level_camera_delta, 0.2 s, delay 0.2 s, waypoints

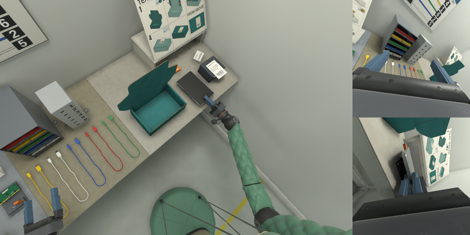R 304 925 457, -70 0 71, 0 -100 0, 8. L -374 737 -59, -36 9 93, 83 -42 36, 110. Base. Camera 956, 13 93 33, 99 -14 0

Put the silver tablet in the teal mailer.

R500499500500500500492 L500500500500500500500 B500500500
